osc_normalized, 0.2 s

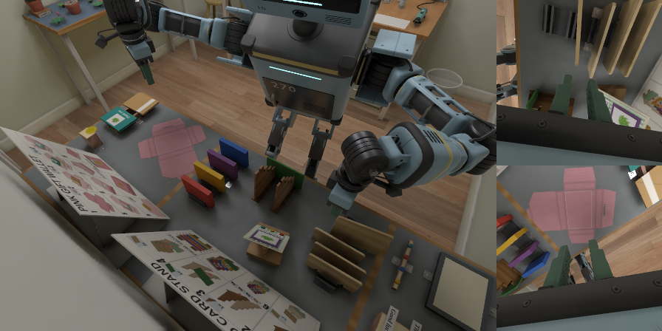R 382 -409 300, 0 0 -100, -52 -85 0, 28. L 504 253 179, 0 0 -100, 99 -15 0, 22. Base. Camera 890 211 785, -54 -29 -79, -44 90 -3

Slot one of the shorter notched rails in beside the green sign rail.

[0.000, 0.000, 0.000, 0.000, 0.000, 0.000, 0.49, 0.156, 0.205, -0.092, -0.006, 0.006, 0.012, 0.60, 0.000, 0.000, 0.000]
